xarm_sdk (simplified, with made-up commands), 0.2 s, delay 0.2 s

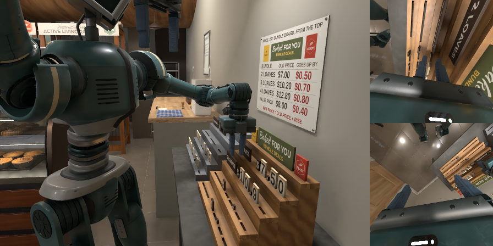R 301 -81 1343, 0 0 -100, 0 100 0, 110. L 402 258 1008, 1 -1 -100, 87 50 0, 22. Base. Camera 571 -542 1288, -41 89 -22, 91 42 0
right.set_servo_cartesian([301.0, -81.0, 1342.7, 179.9, 0.0, 180.0])
right.set_gripper_position(850)
left.set_servo_cartesian([401.5, 257.9, 1008.2, 179.8, 0.5, 119.7])
left.set_gripper_position(168)
base.move(0.0, 0.0, 0.0)

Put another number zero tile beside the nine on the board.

right.set_servo_cartesian([301.1, -81.1, 1342.8, 179.9, 0.0, 180.0])
left.set_servo_cartesian([345.4, 345.1, 1012.0, 180.1, 0.4, 119.7])
